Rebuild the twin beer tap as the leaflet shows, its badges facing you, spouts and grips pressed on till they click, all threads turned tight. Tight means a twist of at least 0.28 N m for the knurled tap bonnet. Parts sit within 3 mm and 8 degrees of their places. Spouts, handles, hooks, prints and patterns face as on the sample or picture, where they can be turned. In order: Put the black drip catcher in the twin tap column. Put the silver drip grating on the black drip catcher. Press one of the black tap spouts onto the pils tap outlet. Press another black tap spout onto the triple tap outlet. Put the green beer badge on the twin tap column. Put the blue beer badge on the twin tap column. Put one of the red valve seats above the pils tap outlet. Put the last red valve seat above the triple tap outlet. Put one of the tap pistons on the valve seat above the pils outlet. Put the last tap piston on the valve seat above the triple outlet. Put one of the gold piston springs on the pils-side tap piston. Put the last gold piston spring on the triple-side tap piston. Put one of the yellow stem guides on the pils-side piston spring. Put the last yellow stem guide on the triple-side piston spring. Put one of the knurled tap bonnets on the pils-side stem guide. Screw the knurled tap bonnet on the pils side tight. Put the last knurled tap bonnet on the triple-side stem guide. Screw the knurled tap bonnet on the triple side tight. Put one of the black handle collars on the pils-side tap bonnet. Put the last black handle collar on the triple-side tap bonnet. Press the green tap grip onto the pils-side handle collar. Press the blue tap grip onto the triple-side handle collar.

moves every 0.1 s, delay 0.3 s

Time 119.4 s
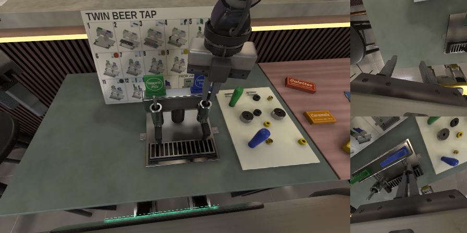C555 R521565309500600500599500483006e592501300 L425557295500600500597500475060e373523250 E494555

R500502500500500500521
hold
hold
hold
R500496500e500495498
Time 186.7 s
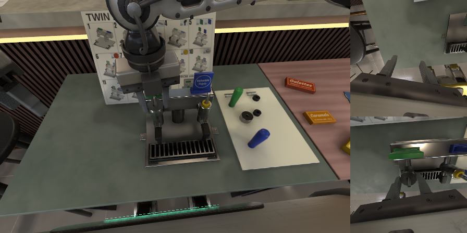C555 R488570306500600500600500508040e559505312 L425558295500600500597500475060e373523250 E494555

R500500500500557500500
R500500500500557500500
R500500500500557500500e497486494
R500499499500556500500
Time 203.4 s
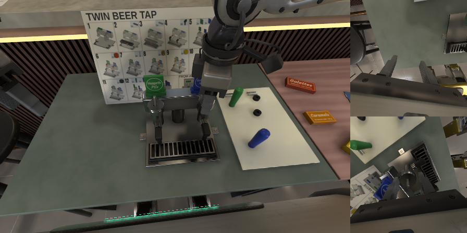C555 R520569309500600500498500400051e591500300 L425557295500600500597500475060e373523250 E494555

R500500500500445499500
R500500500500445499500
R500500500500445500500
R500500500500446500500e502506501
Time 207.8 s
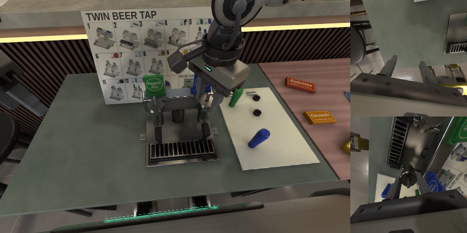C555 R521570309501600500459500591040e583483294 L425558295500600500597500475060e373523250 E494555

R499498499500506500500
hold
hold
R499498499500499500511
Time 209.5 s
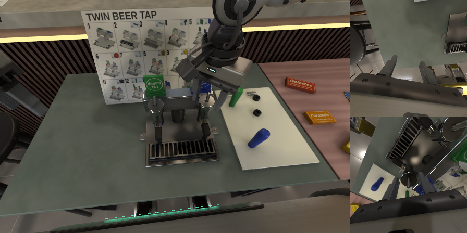C555 R520569309500600500408500539051e587489296 L425558295500600500597500475060e373523250 E494555

R500500500500444500500
R500500500500444500500
R500501500500444500500e503510504
R500501500500444500500
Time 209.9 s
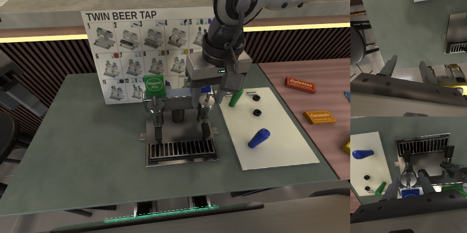C555 R520569309500600500409500459051e589494298 L425557295500600500597500475060e373523250 E494555

R500500500500444500500
R501500500500444500500e502508502
R500500500500444500500
R500500500500444500500
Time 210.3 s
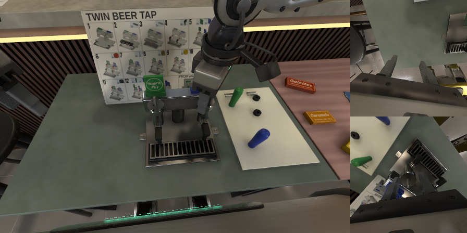C555 R520570309500600500468500405051e591499300 L425558296500600500597500475060e373523250 E494555

R500500500500444499500
R500500500500444500500e500506502
R499500500500444500500
R500500500500444500500
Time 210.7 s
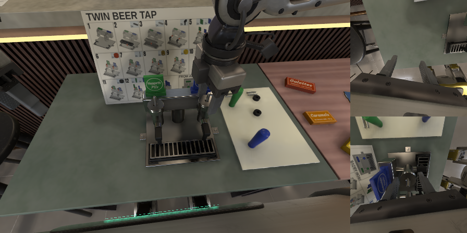C555 R521569309500600500547500412051e591503301 L425557295500600500597500475060e373523250 E494555

R500500500500444500500
R500500500500444500500e501505501
R500500500500444500500
R500500500500444500500
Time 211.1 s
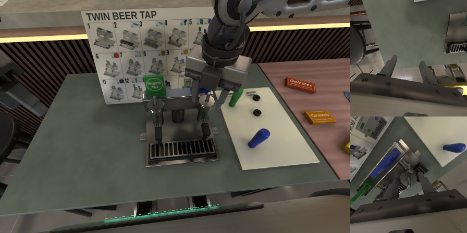C555 R520569309500600500597500475051e592506302 L425557295500600500597500475060e373523250 E494555

R500500500500444500500
R500500500500444499500e500504502
R500500500500456499500
R500500500500478500500
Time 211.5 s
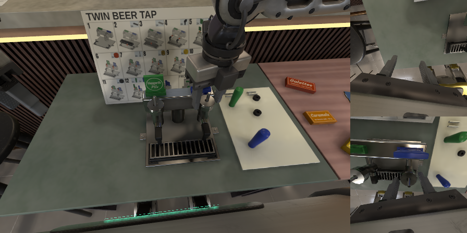C555 R520569309499600500584500554051e592509303 L425557295500600500597500475060e373523250 E494555

hold
hold
R500500500500500500486
hold
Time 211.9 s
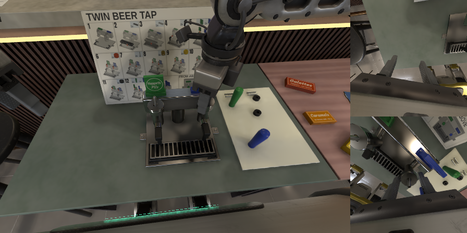C555 R520569309500600500548500588051e592510303 L425558296500600500597500475060e373523250 E494555

hold
hold
R500500499500504500496
R500500499500523500500
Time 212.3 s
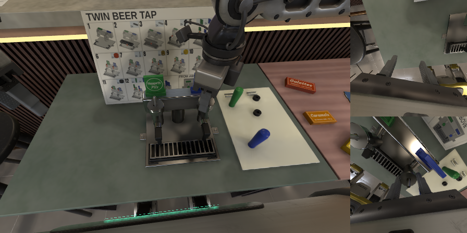C555 R521569309500600500548500588040e592510303 L425558295500600500597500475060e373523250 E494555

R500500499500544500500e499495499
R500500499500554500500
R500500499500556500500e499491498
R500500499500556500500
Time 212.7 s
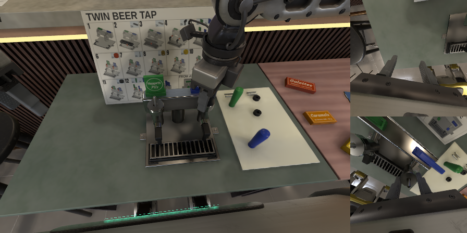C555 R521570309500600500573500568040e592509303 L425558295500600500597500475060e373523250 E494555

R500500499500556500500
R500500499500557500500e499492498
R500500499500557500500
R500500499500557500500
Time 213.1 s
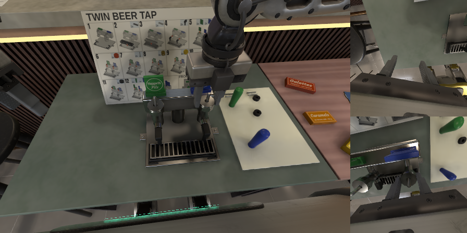C555 R520570309500600500600500494040e592507302 L425558295500600500597500475060e373523250 E494555

R500499499500556500500e499491497
R500499499500556500500
R500499499500557500500
R500499499500557500500e498489497
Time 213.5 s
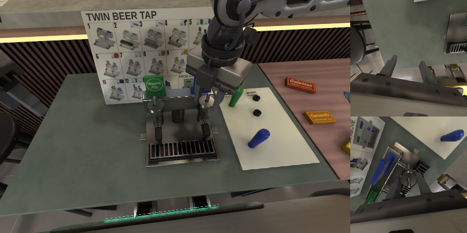C555 R520570309500600500563500423040e591503301 L425558295500600500597500475060e373523250 E494555

R500499499500556500500
R500499499500556500500
R500499499500557500500e498489496
R500499499500557500500
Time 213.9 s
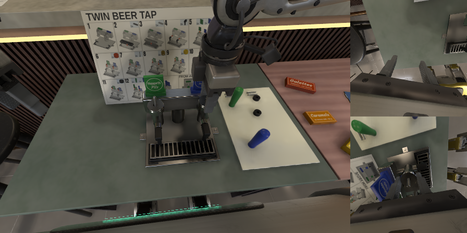C555 R520570309500600500487500401040e590499300 L425558296500600500597500475060e373523250 E494555

R500499499500557500500
R500499499500557500500e496488495
R500499499500556500500
R500499499500556500500
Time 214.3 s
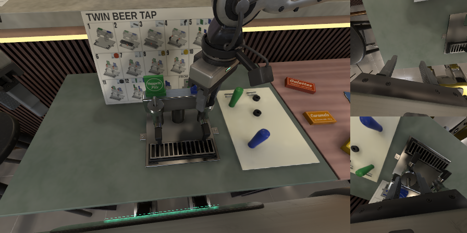C555 R520570309500600500418500443040e589496299 L425558295500600500597500475060e373523250 E494555

R500499498500557500500
R500499498500557500500e493485494
R500499498500556500500
R500499499500556500500
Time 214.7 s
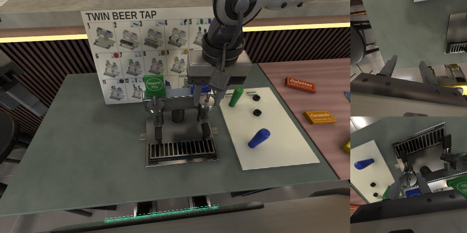C555 R520570309500600500402500521040e588491297 L425557295500600500597500475060e373523250 E494555

R500498499500557500500
R500498499500557500500e490483491
R500498499500553500500
R500498499500534500500
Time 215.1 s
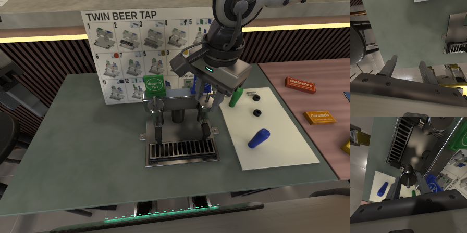C555 R521570309500600500449500586040e585485294 L425558295500600500597500475060e373523250 E494555

hold
hold
hold
R500498499500500500511
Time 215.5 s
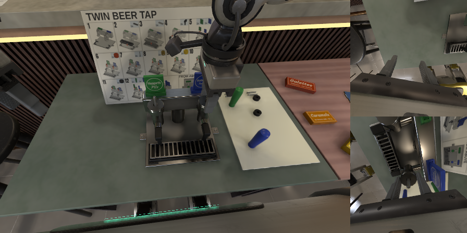C555 R521570309500600500497500600040e582481292 L425557295500600500597500475060e373523250 E494555

hold
hold
hold
R500500500500488500500
R500500500500466500500
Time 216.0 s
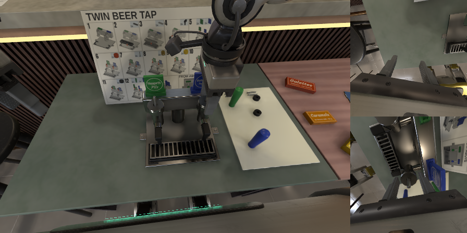C555 R521569309500600500497500600051e582480292 L425557296500600500597500475060e373523250 E494555

R500500500500450500500
R500501500500445500500
R500500500500444500500
R500500500500444499500e505511506
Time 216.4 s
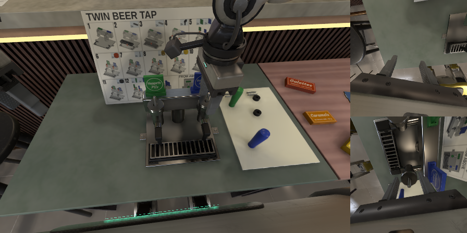C555 R521569309500600500465500594051e584484294 L425557295500600500597500475060e373523250 E494555

R500500501500444500500
R499500501500444500500
R500500500500444500500
R500500500500444500500e504509503
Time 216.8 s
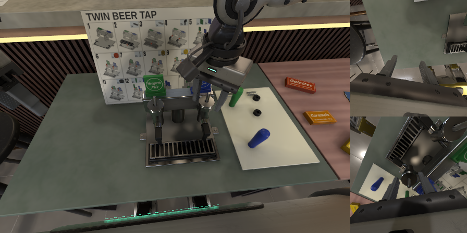C555 R520569309500600500408500538051e587490297 L425558295500600500597500475060e373523250 E494555

R500500499500444500500
R500500500500444500500
R500500500500444500500
R500500500500444500500e503508503
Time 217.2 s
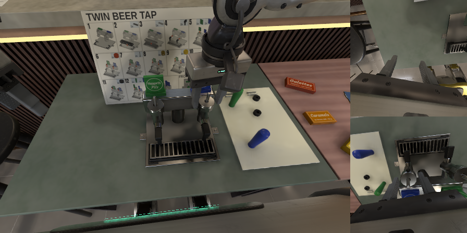C555 R520569309500600500409500459051e589495298 L425558295500600500597500475060e373523250 E494555

R500500500500444500500
R500500500500444500500
R500501500500444500500e503508502
R500500500500444500500
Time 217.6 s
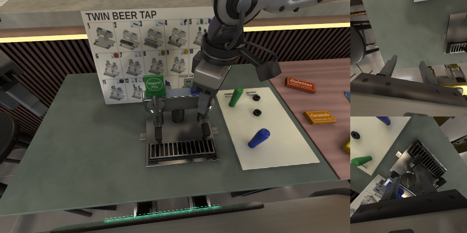C555 R520569309500600500469500405051e590499300 L425558296500600500597500475060e373523250 E494555

R500500500500444500500
R500500500500444500500
R500500500500444500500e501507502
R500500500500444499500
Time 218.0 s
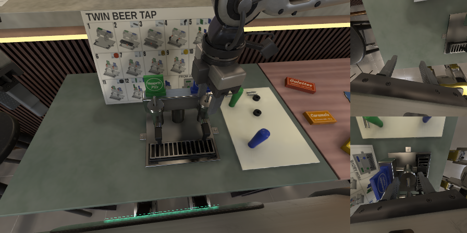C555 R520569309500600500548500412051e591503301 L425558295500600500597500475060e373523250 E494555

R500500500500444500500
R500501500500444500500e501505501
R500500500500444500500
R500500500500444499500
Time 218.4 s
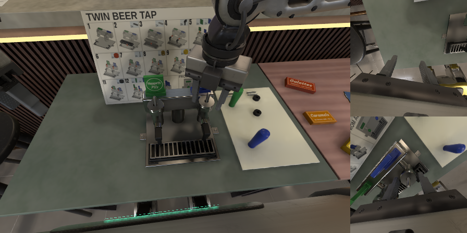C555 R520569309500600500597500476051e592507302 L425558296500600500597500475060e373523250 E494555

R500500500500444500500
R500500500500444500500e501505501
R500500500500456500500
R500500500500478500500
